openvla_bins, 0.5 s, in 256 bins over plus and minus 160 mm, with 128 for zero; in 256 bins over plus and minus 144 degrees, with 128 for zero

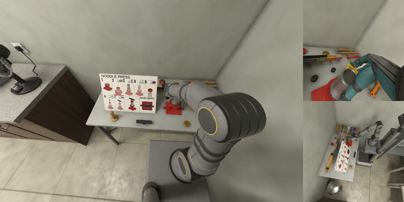R 181 -55 699, 0 32 95, 87 -46 16, 81, tips 11 -25 96, 17 85 105, 3 84 106. Base. Head 3 54. Camera 736, 0 -59 -81

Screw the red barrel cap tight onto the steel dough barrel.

118 97 116 124 119 118 249 128 133 130 128 128 128 128 128 128 128 128 128 128 128
